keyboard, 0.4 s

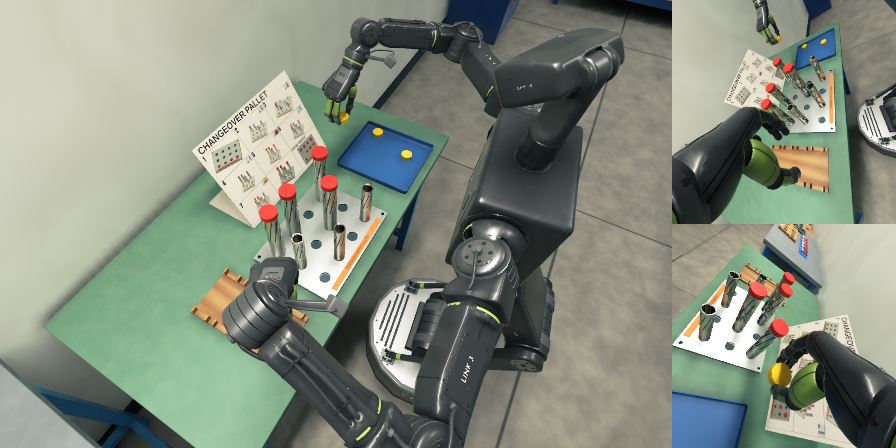R 15 714 852, 0 100 0, -69 0 -73, 29, tips 15 24 124, 23 68 125, 6 68 125, -10 43 56, -22 41 51. L -89 642 268, 0 100 0, 2 0 -100, 52, tips 15 -14 124, 24 -80 125, 6 -80 125, -10 -40 66, -22 -39 59. Base. Camera 977, 0 83 56, 100 0 0

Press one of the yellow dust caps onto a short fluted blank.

R> a46 r12 s83 q5 x14
